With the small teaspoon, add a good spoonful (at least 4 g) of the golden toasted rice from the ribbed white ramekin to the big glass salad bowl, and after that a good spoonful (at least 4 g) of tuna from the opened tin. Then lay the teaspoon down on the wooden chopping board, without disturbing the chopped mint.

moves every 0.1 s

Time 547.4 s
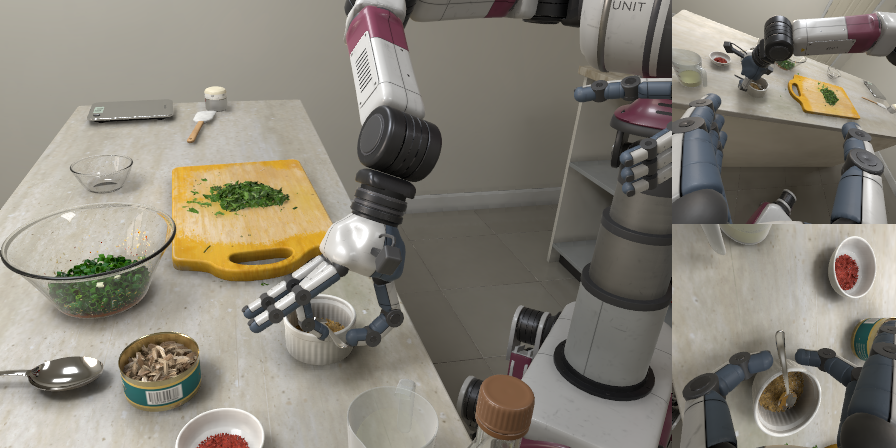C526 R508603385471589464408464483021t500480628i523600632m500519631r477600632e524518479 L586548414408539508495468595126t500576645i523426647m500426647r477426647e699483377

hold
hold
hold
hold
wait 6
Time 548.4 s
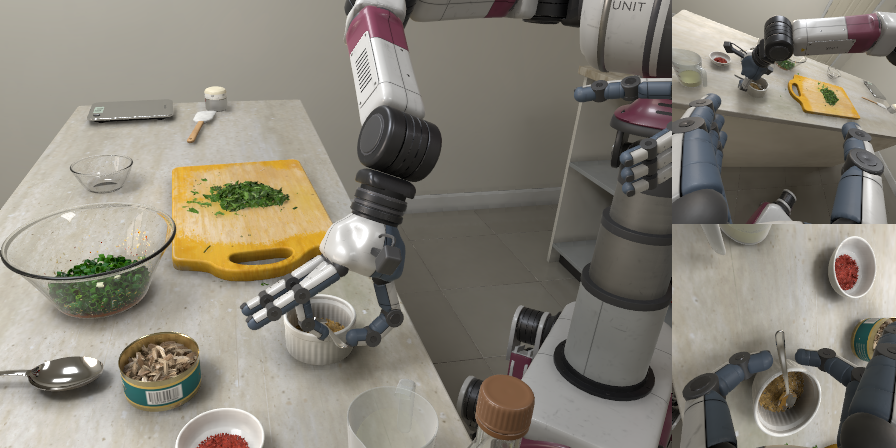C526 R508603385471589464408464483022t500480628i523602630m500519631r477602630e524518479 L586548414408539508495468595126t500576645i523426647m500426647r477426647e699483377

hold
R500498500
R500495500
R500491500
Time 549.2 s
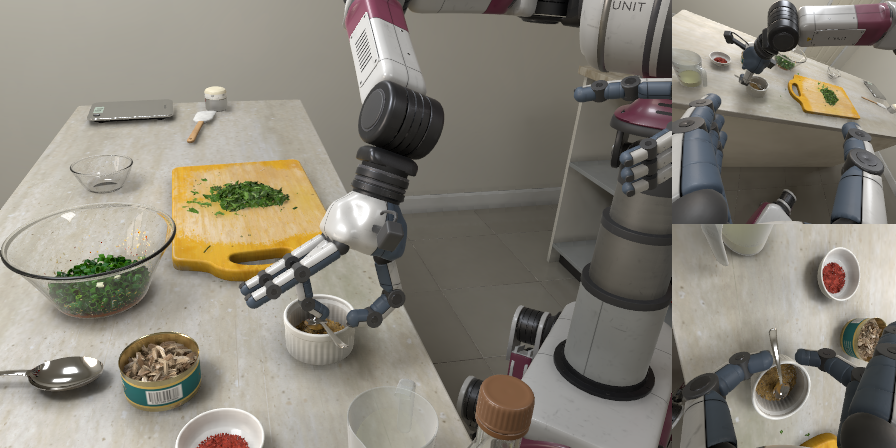C526 R508596385471589464408464483022t500480628i523602630m500519631r477602630e523513480 L586548414408539508495468595126t500576645i523426647m500426647r477426647e699483377

R500484500
R500491500
hold
hold
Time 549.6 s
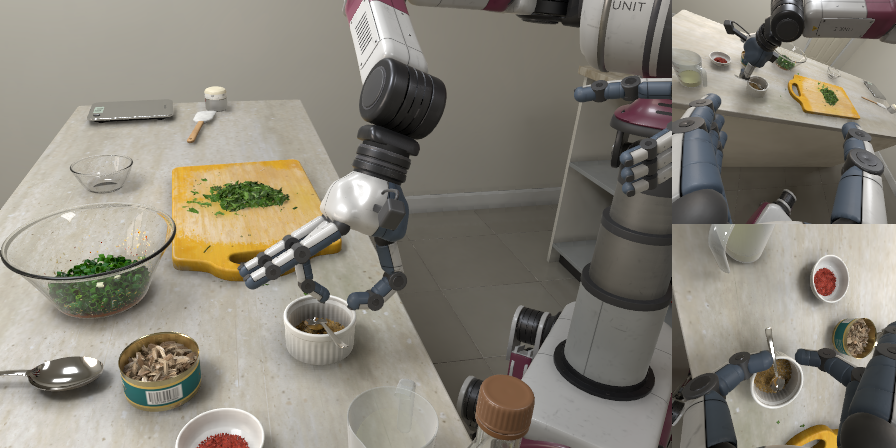C526 R508590385471589464408464483022t500480628i523602630m500519631r477602630e523511481 L586548414408539508495468595126t500576645i523426647m500426647r477426647e699483377

hold
hold
hold
Rt500500501
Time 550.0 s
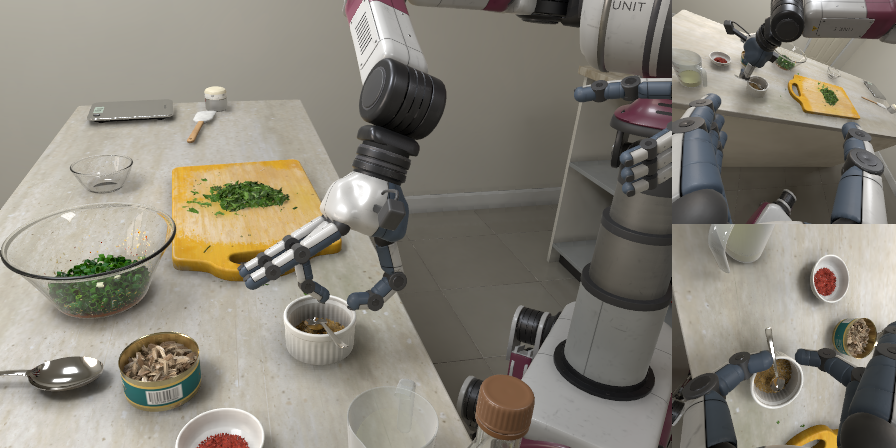C526 R508590385471589464408464483022t500480628i523602630m500519631r477602630e523511481 L586548414408539508495468595126t500576645i523426647m500426647r477426647e699483377

Rt500494507i500497502m500506506r500497502
Rt500478516i500490507m500523515r500490507
Rt500460518i500481513m500543517r500481513
Rt500455511i500478512m500547510r500478512
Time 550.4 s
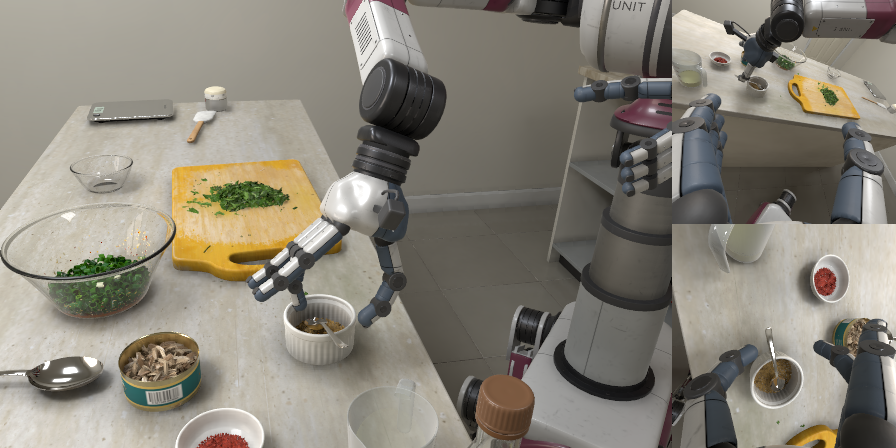C526 R508590385471589464408464483078t500454646i523585643m500550648r477585643e523511481 L586548414408539508495468595126t500576645i523426647m500426647r477426647e699483377

Rt500464502i500485507m500533501r500485507
Rt500479497i500494501r500494501
Rt500490497m500505498
Ri500502497r500502497
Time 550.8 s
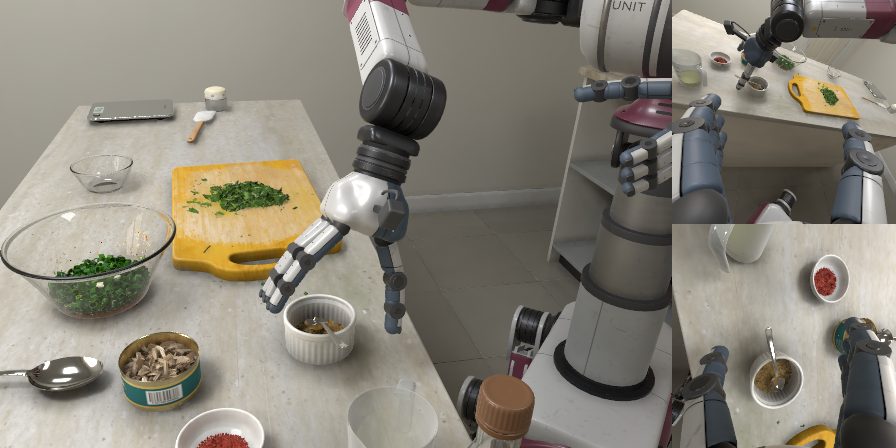C526 R508590385471589464408464483126t500426645i523572648m500573647r477572648e523511481 L586548414408539508495468595126t500576645i523426647m500426647r477426647e699483377

Ri500502498r500502498
hold
hold
hold
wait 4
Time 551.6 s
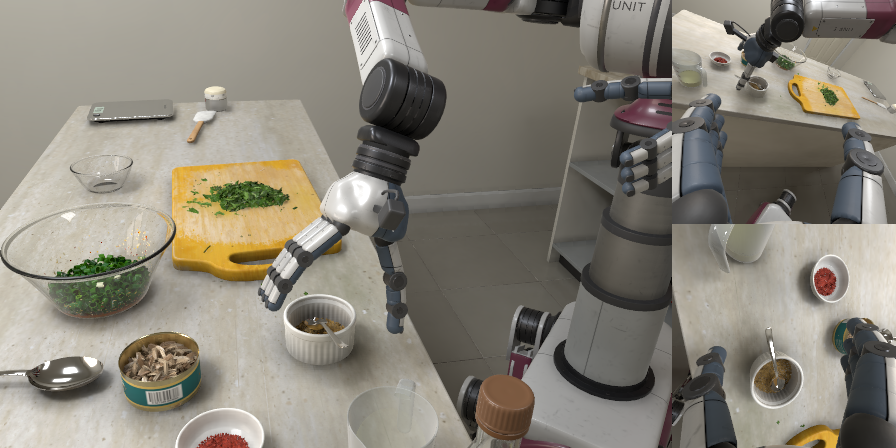C526 R508590385471589464408464483126t500425645i523574646m500574646r477574646e523511481 L586548414408539508495468595126t500576645i523426647m500426647r477426647e699483377

hold
R502500501499501503500t500505500i500495500m500495500r500495500
R504500502498502506500t500513500i500488500m500487500r500488500
R507499502497502509500i500488500m500488500r500488500
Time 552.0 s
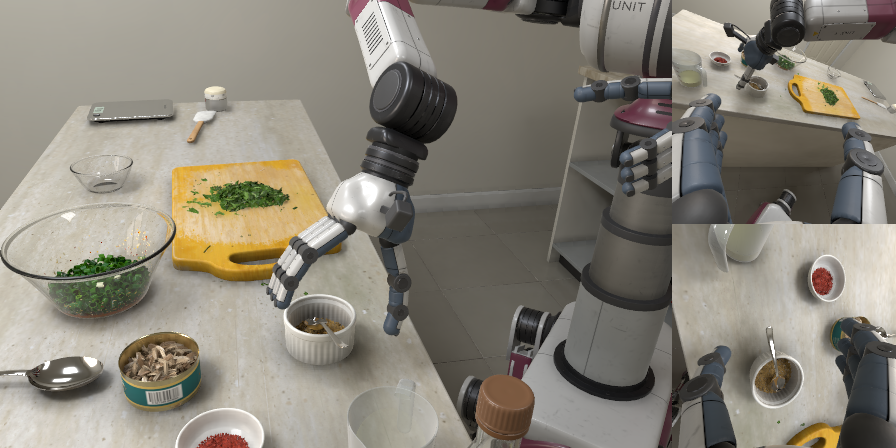C526 R508590386467587463410460485120t500430645i523568647m500568647r477568647e523510481 L586548414408539508495468595126t500576645i523426647m500426647r477426647e699483377

R509499503497503511500t500510500i500489500m500489500r500489500
R510499503497504512500t500507500i500489500m500489500r500489500e503498496
R510500503496504513500t500506500i500489500m500488500r500489500
R510501503496503513500t500506500i500489500m500488500r500489500
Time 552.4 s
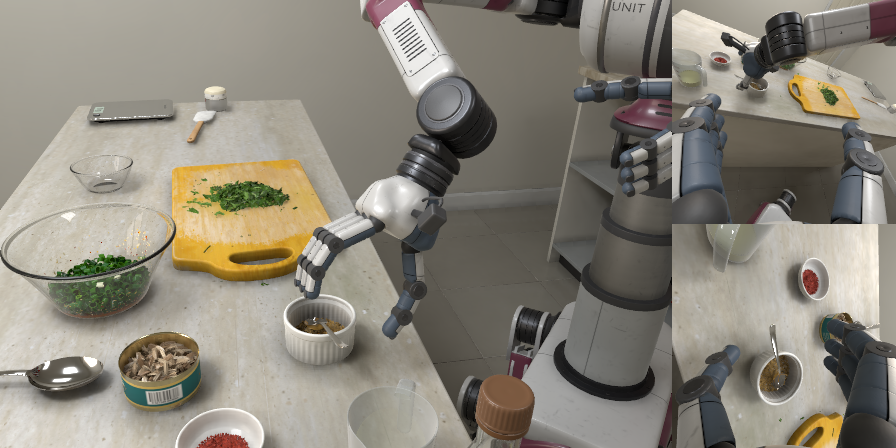C526 R513590387449576460419442493092t500441646i523552647m500551647r477552647e524509479 L586548414408539508495468595126t500576645i523426647m500426647r477426647e699483378

R509501503496503512500t500506500i500489500m500488500r500489500
R508502503496503512500t500508500i500488500m500488500r500488500
R508502502496504513500t500509499i500488500m500488500r500488500
R507503502496504513500t500510499i500488500m500488500r500488500
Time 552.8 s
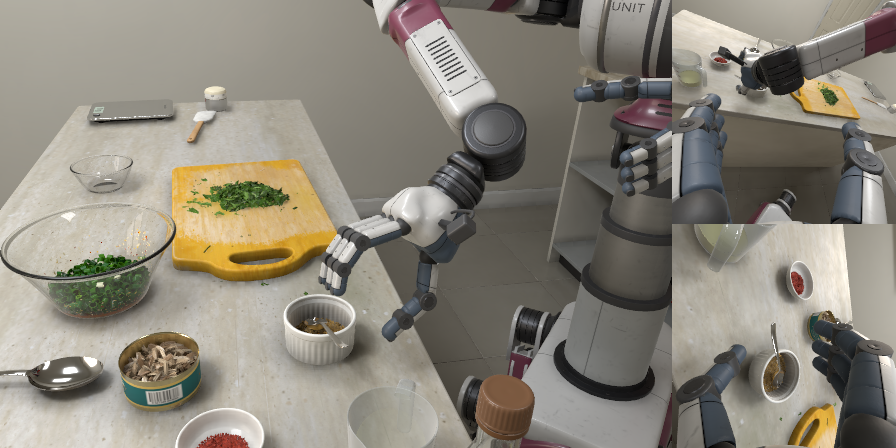C526 R516590388434563459430428500071t500449645i523539647m500537647r477538647e527510475 L586548415408539508495468595126t500576645i523426647m500426647r477426647e699483378

R506504502496503512500t500510500i500488500m500488500r500488500
R505506502497503512500t500510500i500488500m500488500r500488500
R504507501497504513500t500510500i500488500m500489500r500488500
R503508500496504513500t500511500i500494500m500495500r500494500
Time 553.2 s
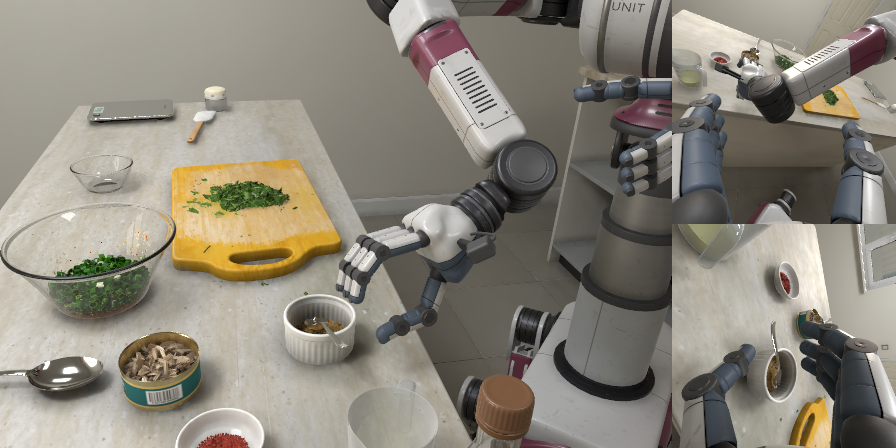C526 R517592389422548460445417508046t500460645i523525647m500524647r477525647e532514468 L586548415408539508495468595126t500576645i523426647m500426647r477426647e699483378

R502510500496503512500t500512500i500495500m500496500r500495500
R500512500496503512500t500512500
R499513499496503512500t500512500
R499513498496503511500t500503499i500497499m500498499r500497499
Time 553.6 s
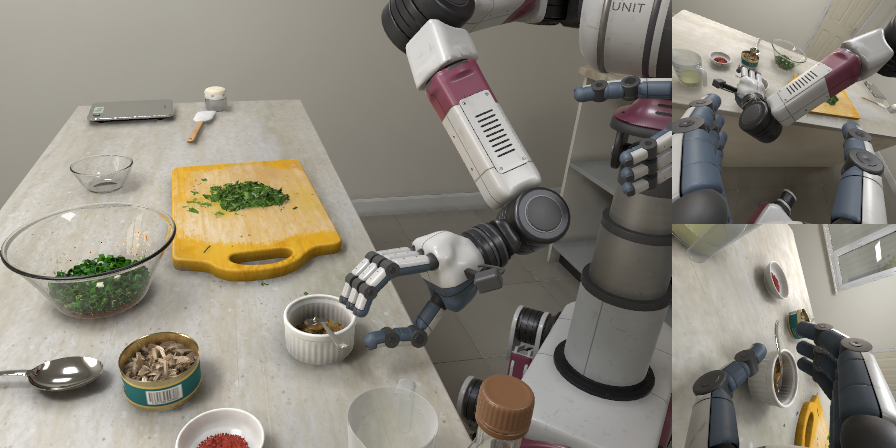C526 R517597389414531461460410515031t500473645i523522647m500521647r477522647e537522462 L586548414408539508495468595126t500576645i523426647m500426647r477426647e699483378

R498513498497503511500t500503500i500499500m500499500r500499500
R498511499498503509500t500502500
R499508500498502507500t500506499i500498500m500498500r500498500
R500504500t500501500i500500499m500500499r500500499
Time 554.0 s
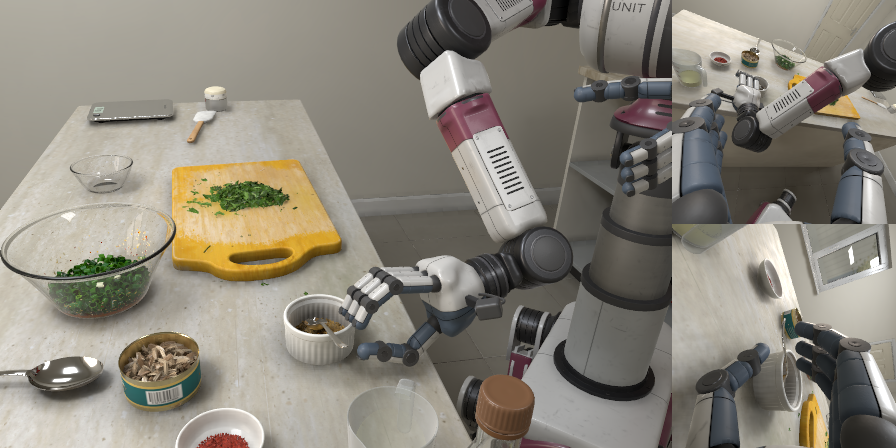C526 R516601388409520463472406519027t500476645i523520647m500520647r477520647e543530458 L586548414408539508495468595126t500576645i523426647m500426647r477426647e699483378

Rt500502500i500501500m500501500r500501500
hold
hold
Rt500501500
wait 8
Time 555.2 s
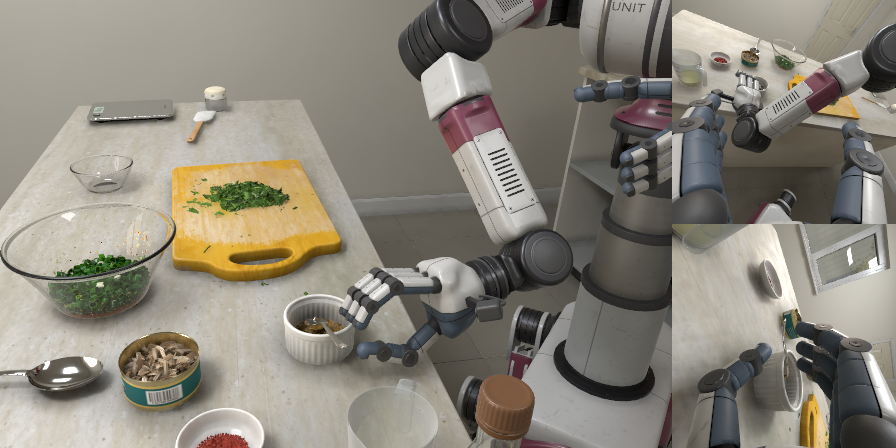C526 R516601388409519463472406520027t500477645i523521647m500521647r477521647e543531458 L586548414408539508495468595126t500576645i523426647m500426647r477426647e699483378

hold
hold
R497501499
R495502498
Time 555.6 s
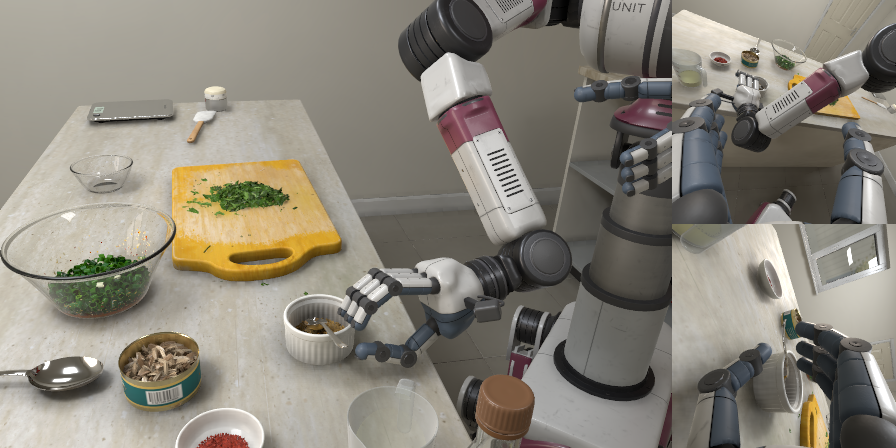C526 R516601388409519463472406520027t500477645i523521647m500521647r477521647e543531458 L586548414408539508495468595126t500576645i523426647m500426647r477426647e699483378

R492502497
R490502496
R489502496
R490502496
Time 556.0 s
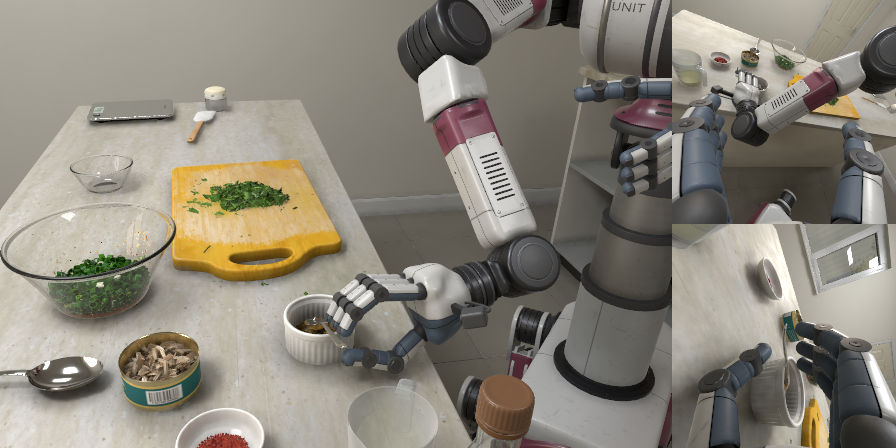C526 R512602386409519463472406520027t500477645i523521647m500521647r477521647e543532458 L586548414408539508495468595126t500576645i523426647m500426647r477426647e699483378

R491501496
R494501497
R497501499
hold
hold
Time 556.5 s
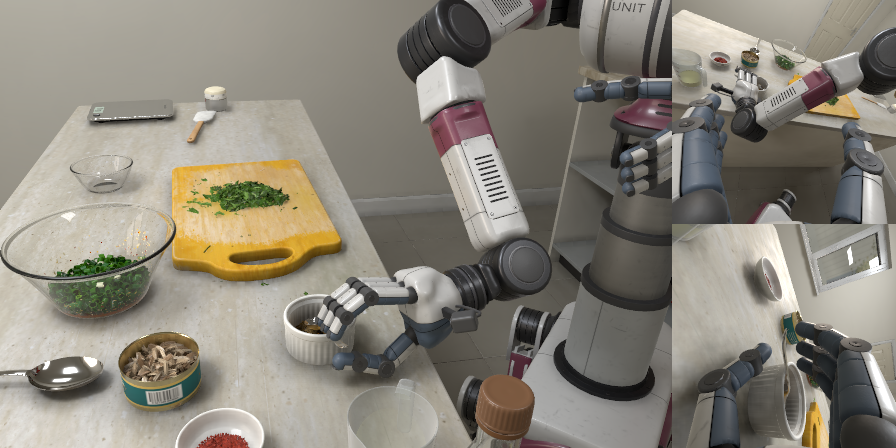C526 R509602385409519463472406520027t500477645i523521647m500521647r477521647e543533458 L586548414408539508495468595126t500576645i523426647m500426647r477426647e699483378

hold
hold
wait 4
Rt500505500i500495500m500495500r500495500
hold
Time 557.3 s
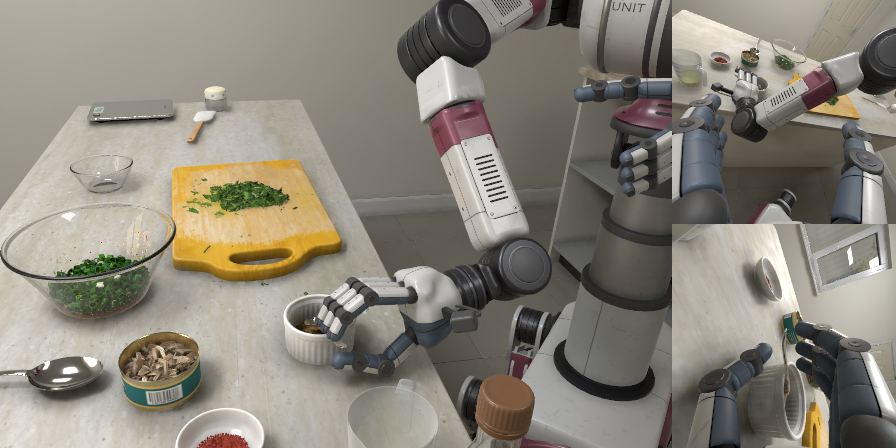C526 R509602385409519463472406520025t500478645i523520647m500520647r477520647e543533458 L586548414408539508495468595126t500576645i523426647m500426647r477426647e699483378

Ri500495500m500495500r500495500
Rt500505500i500495500m500495500r500495500
Rt500505500i500495500m500495500r500495500
Ri500495500m500495500r500495500
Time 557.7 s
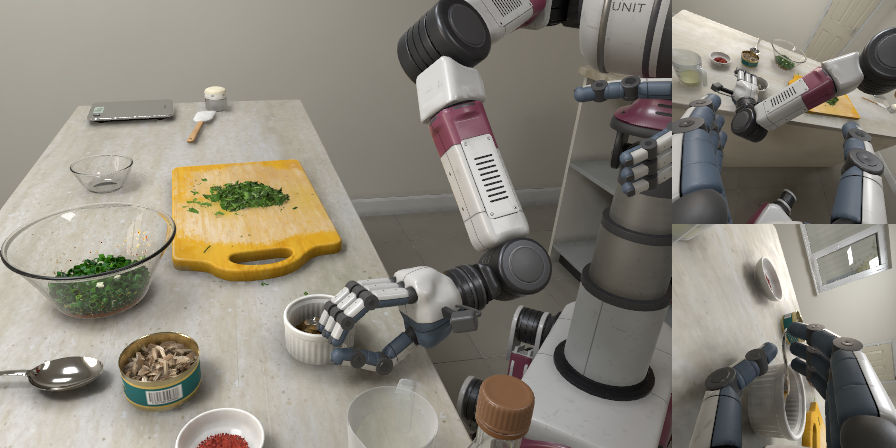C526 R509602385409519463472406520012t500484645i523513647m500513647r477513647e543533458 L586548414408539508495468595126t500576645i523426647m500426647r477426647e699483378

Rt500505500i500495500m500495500r500495500
Rt500505500i500495500m500495500r500495500
Ri500495500m500495500r500495500
Rt500505500i500494500m500495500r500495500
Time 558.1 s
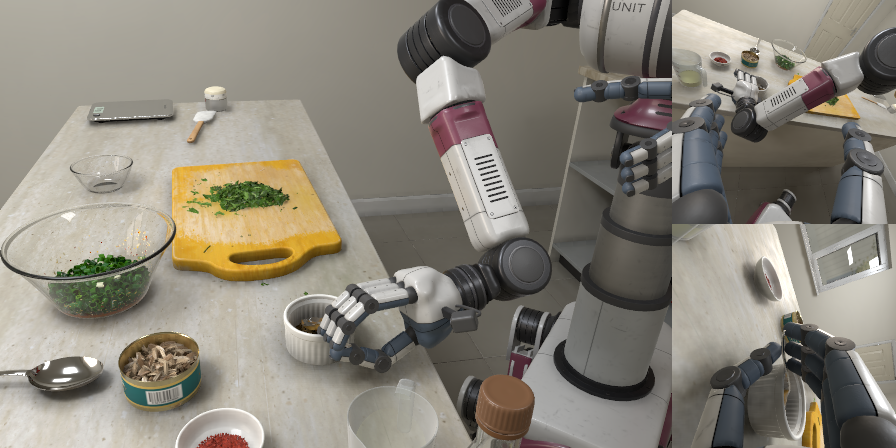C526 R509602385409519463472406520001t500489645i523508647m500508647r477509647e543533458 L586548414408539508495468595126t500576645i523426647m500426647r477426647e699483378

Rt500505500m500496500r500499500
Rt500505500m500497500
Rt500502499i500498499m500498499r500497499
Rt500504498i500497499m500496498r500495499
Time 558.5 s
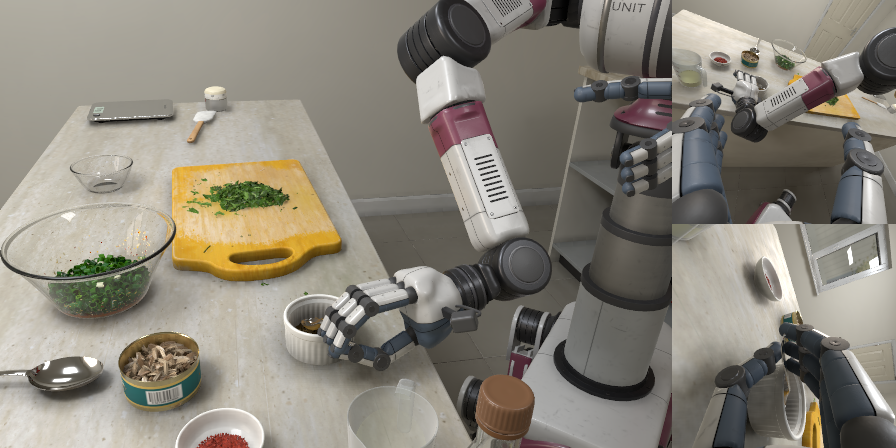C526 R509602385409520463472406520000t500492645i523504647m500507647r477506647e543533458 L586548414408539508495468595126t500576645i523426647m500426647r477426647e699483378

Rt500504498m500495498
Rm500496499
hold
Rr500497499
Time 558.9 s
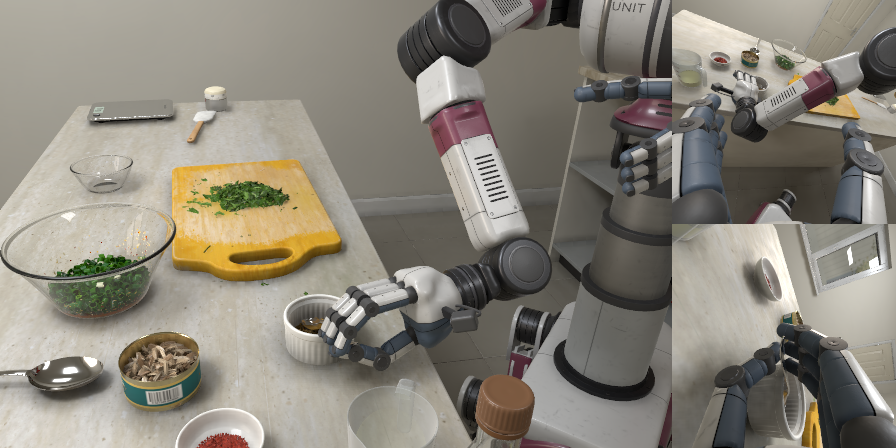C526 R509602385409519463472406520000t500492645i523502646m500506647r477505647e543533458 L586548415408539508495468595126t500576645i523426647m500426647r477426647e699483378

hold
hold
Rm500495498
hold
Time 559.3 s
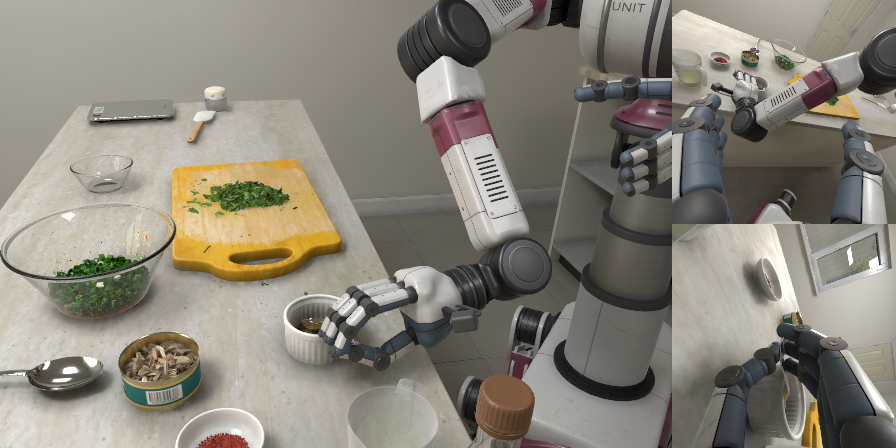C526 R509602385409519463472406519000t500492645i523502646m500506647r477505647e543533458 L586548415408539508495468595126t500576645i523426647m500426647r477426647e699483378

Rt500503499m500496498
hold
hold
hold
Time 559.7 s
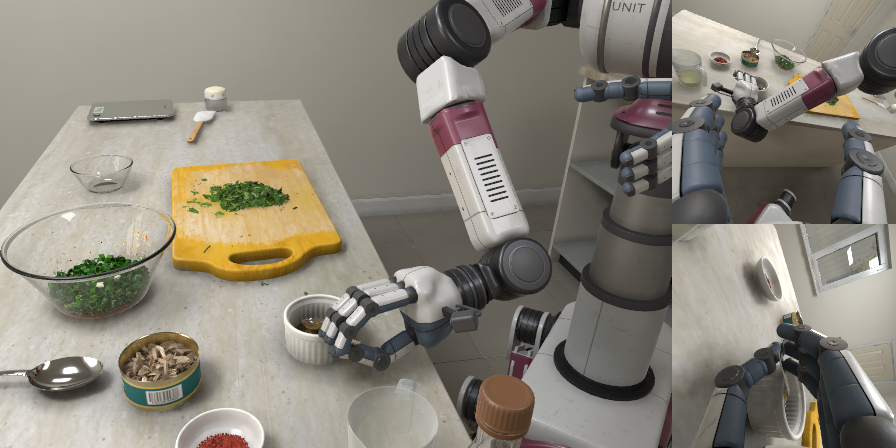C526 R509602385409519463472406519000t500492645i523502646m500506647r477505647e543533458 L586548415408539508495468595126t500576645i523426647m500426647r477426647e699483378

hold
hold
hold
R500498500t500502499
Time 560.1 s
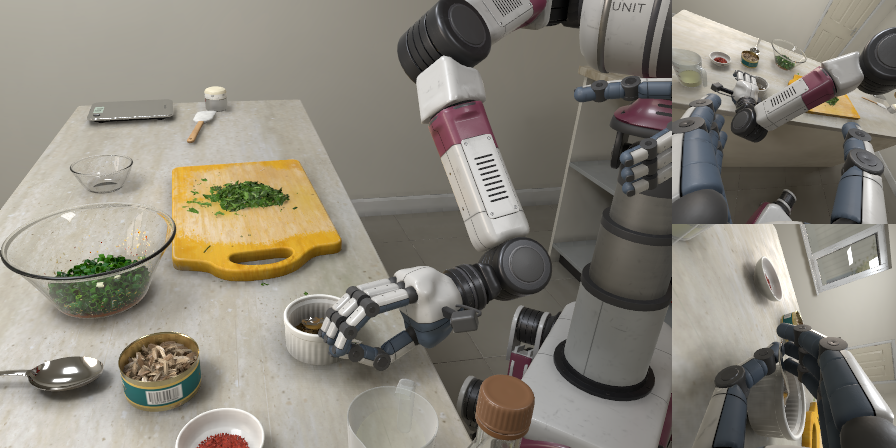C526 R509602385409519463472406519000t500492645i523502646m500506647r477505647e543533458 L586548415408539508495468595126t500576645i523426647m500426647r477426647e699483378

R500496500
R500494500r500498499
R500492500m500497499
R499493500
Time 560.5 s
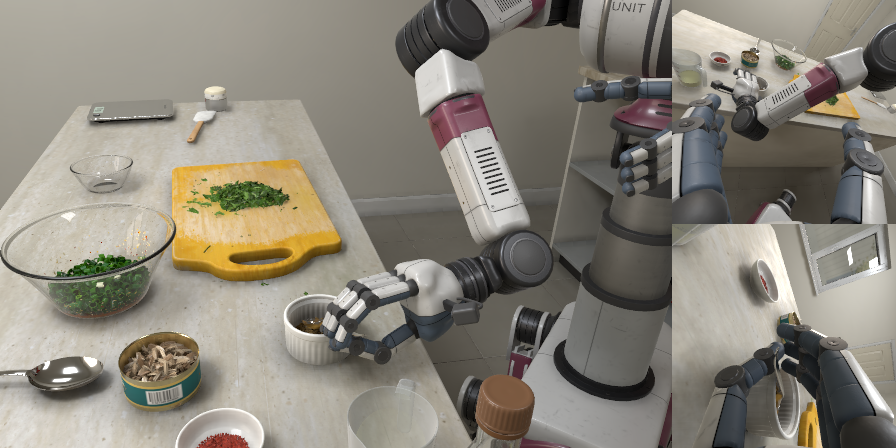C526 R509600385409520463472406519000t500492645i523502646m500506647r477502646e543531458 L586548414408539508495468595126t500576645i523426647m500426647r477426647e699483378

R500495499
R500497499
hold
hold
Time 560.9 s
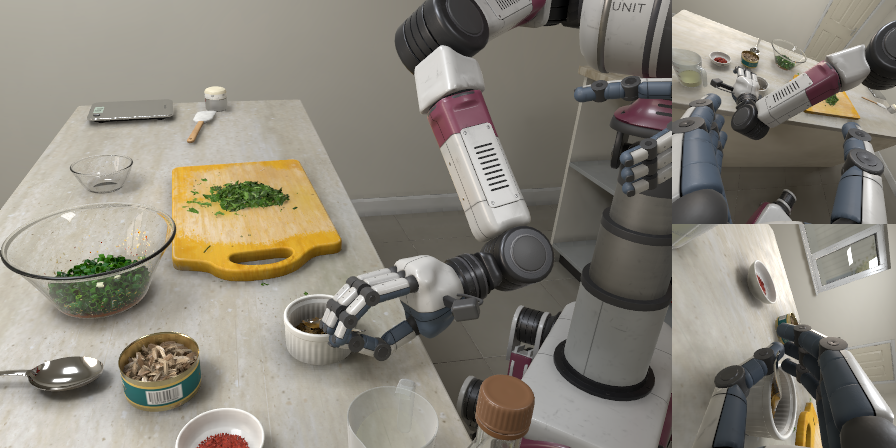C526 R509598385409520463472406519000t500492645i523502646m500507647r477502646e542530458 L586548414408539508495468595126t500576645i523426647m500426647r477426647e699483378

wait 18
Rm500496499
hold
hold
hold
hold
hold
hold
hold
hold
hold
hold
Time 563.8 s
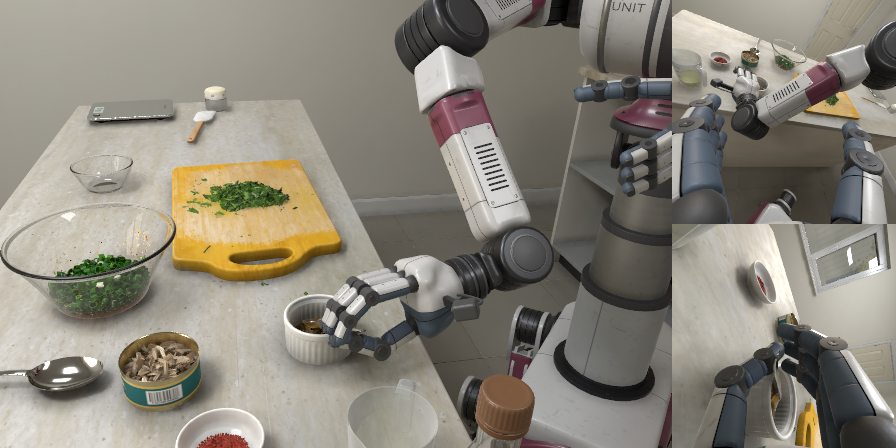C526 R509598385409519463472406520000t500492645i523502646m500506648r477502646e542530458 L586548414408539508495468595126t500576645i523426647m500426647r477426647e699483378

hold
hold
hold
hold
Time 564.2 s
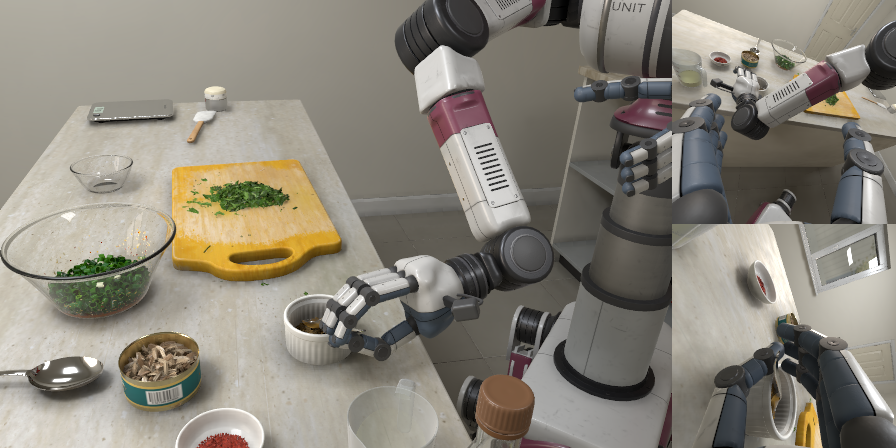C526 R509598385409519463472406520000t500492645i523502646m500506648r477502646e542530458 L586548414408539508495468595126t500576645i523426647m500426647r477426647e699483378

hold
hold
hold
hold
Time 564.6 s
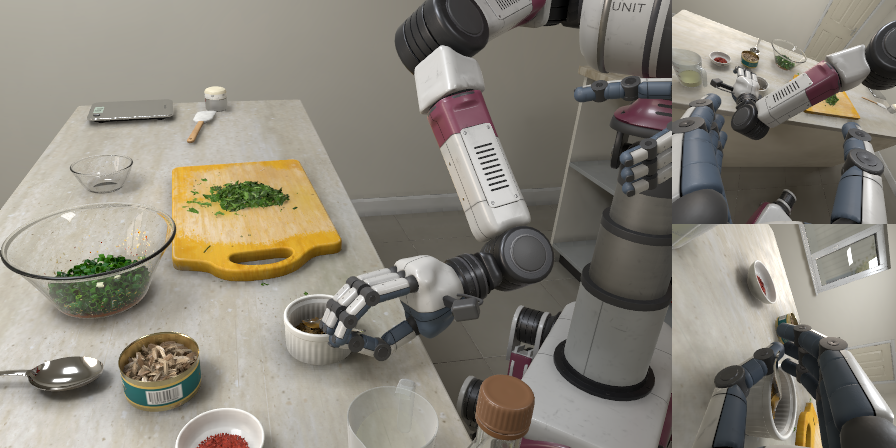C526 R509598385409519463472406520000t500492645i523502646m500506648r477502646e542530458 L586548414408539508495468595126t500576645i523426647m500426647r477426647e699483378

hold
hold
hold
hold
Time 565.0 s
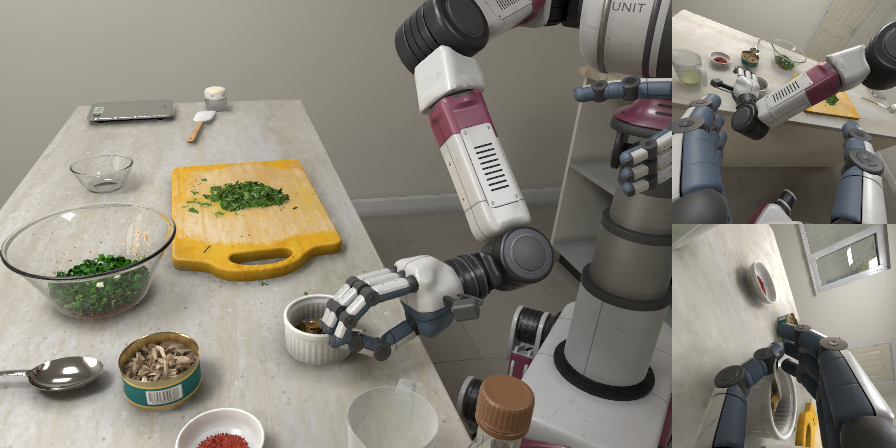C526 R509598385409519463472406520000t500492645i523502646m500506648r477502646e542530458 L586548414408539508495468595126t500576645i523426647m500426647r477426647e699483378

hold
hold
hold
hold
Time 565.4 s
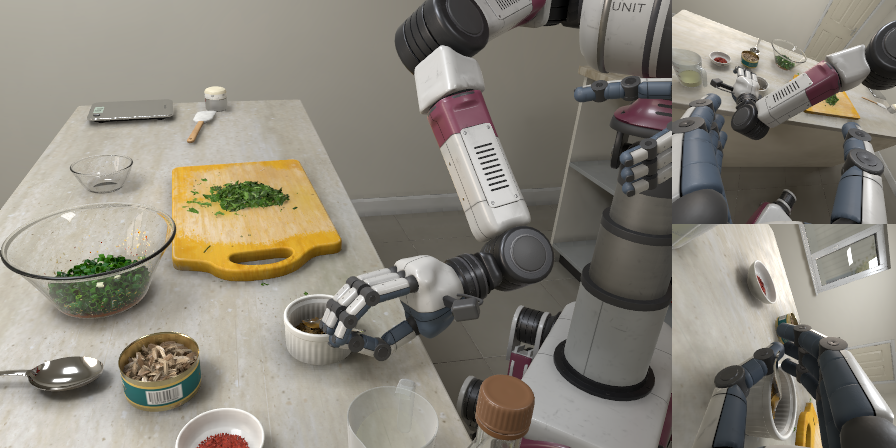C526 R509598385409519463472406520000t500492645i523502646m500506648r477502646e542530458 L586548414408539508495468595126t500576645i523426647m500426647r477426647e699483378

hold
hold
hold
hold
hold
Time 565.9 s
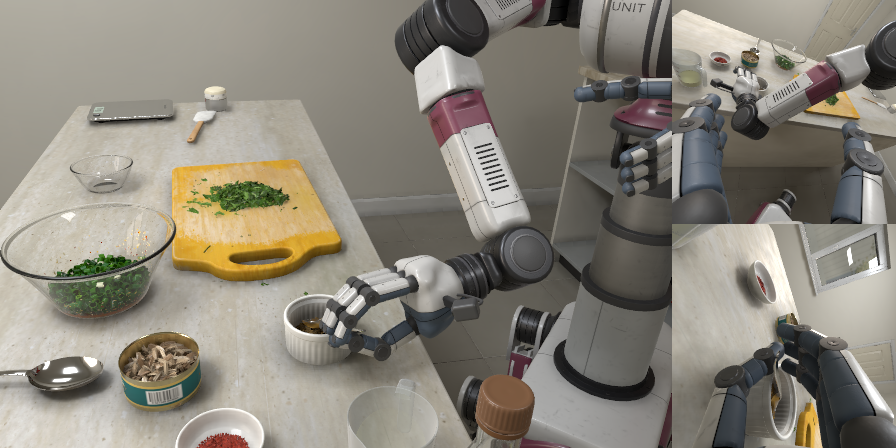C526 R509598385409519463472406520000t500492645i523502646m500506648r477502646e542530458 L586548414408539508495468595126t500576645i523426647m500426647r477426647e699483378

hold
hold
hold
hold
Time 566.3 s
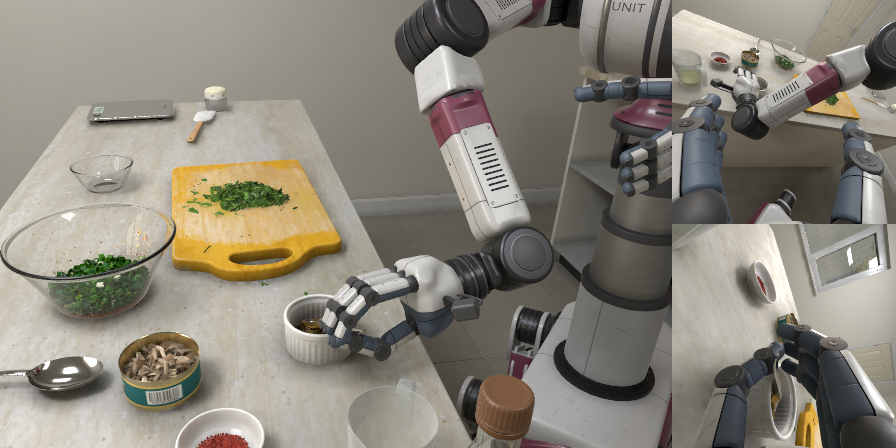C526 R509598385409519463472406520000t500492645i523502646m500506648r477502646e542530458 L586548414408539508495468595126t500576645i523426647m500426647r477426647e699483378

hold
hold
hold
hold
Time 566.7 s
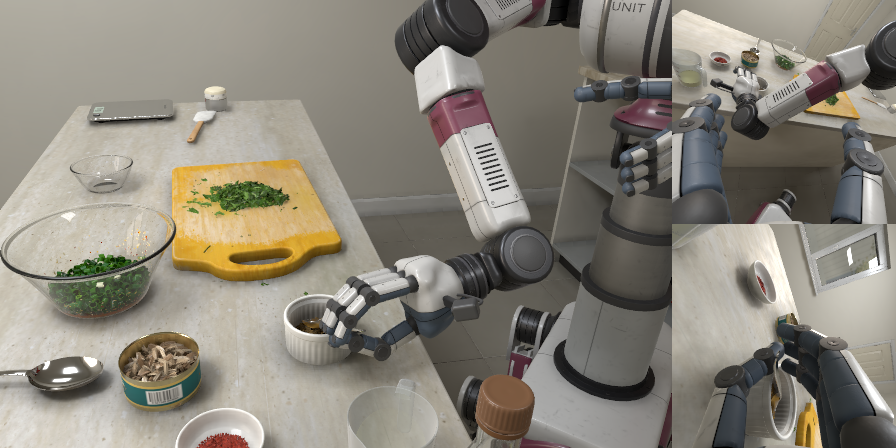C526 R509598385409519463472406520000t500492645i523502646m500506648r477502646e542530458 L586548414408539508495468595126t500576645i523426647m500426647r477426647e699483378

hold
hold
hold
hold
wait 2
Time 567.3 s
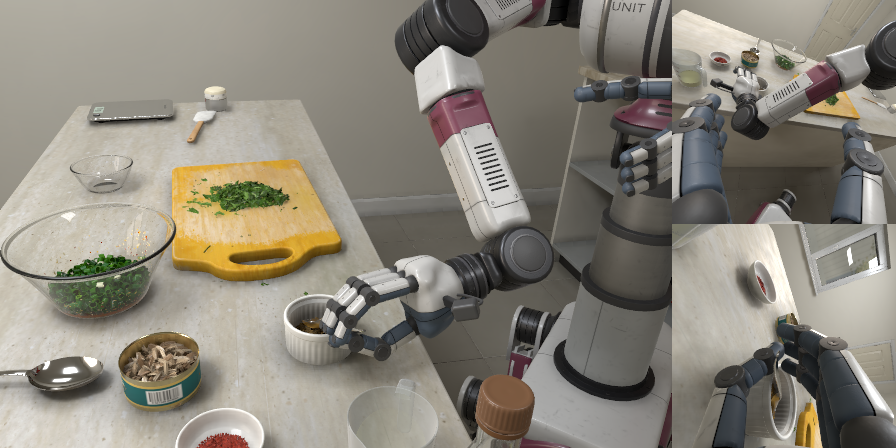C526 R509598385409519463472406520000t500492645i523502646m500506648r477502646e542530458 L586548414408539508495468595126t500576645i523426647m500426647r477426647e699483378

hold
Rm500497499
hold
hold
